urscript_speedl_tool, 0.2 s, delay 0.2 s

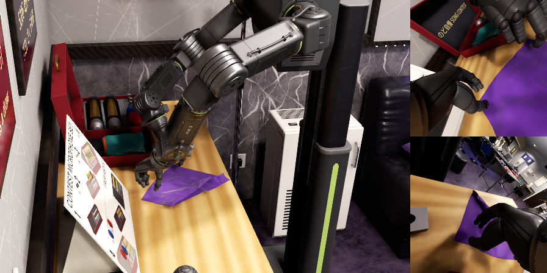R -70 874 1473, 1 100 -1, 80 -1 -60, 27, tips 13 21 104, 20 60 105, 5 60 105, -8 34 55, -18 33 50. L -130 875 1330, 0 100 0, 81 0 -59, 26, tips 13 -21 104, 20 -59 105, 5 -60 105, -8 -34 55, -18 -33 50. Base. Camera 911, 1 47 88, 100 -3 0

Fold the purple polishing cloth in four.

speedl(in_tool([0.001, 0.001, 0.031, 0.00, 0.00, 0.00]), a=5) # right
rq_move(169) # right
set_thumb([0.000, 0.000, 0.000]) # right
set_index([0.000, 0.005, 0.000]) # right
set_middle([0.000, 0.000, 0.000]) # right
set_ring([0.000, 0.000, 0.000]) # right
set_little([0.000, 0.000, 0.000]) # right
speedl(in_tool([-0.002, -0.001, 0.033, 0.00, -0.04, -0.02]), a=5) # left
rq_move(172) # left
set_thumb([0.000, 0.000, 0.000]) # left
set_index([0.000, 0.000, 0.000]) # left
set_middle([0.000, 0.000, 0.000]) # left
set_ring([0.000, 0.000, 0.005]) # left
set_little([-0.001, 0.000, 0.006]) # left
set_base([0.000, 0.000, 0.00])
